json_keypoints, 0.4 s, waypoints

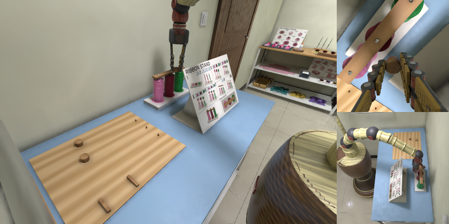R 715 -311 992, -1 1 -100, -79 -61 0, 27. Base. Camera 288 416 1262, 44 -70 -55, -83 -56 5
{"arm": {"points": [716.1, -312.5, 1111.8, 733.5, -296.8, 991.7, 696.0, -325.7, 991.8]}, "base": [0.0, 0.0, 0.000]}

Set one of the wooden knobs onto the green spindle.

{"arm": {"points": [739.4, -396.1, 1126.1, 751.9, -382.5, 1006.0, 725.1, -409.3, 1006.2]}, "base": [-0.1, -0.1, 0.000]}
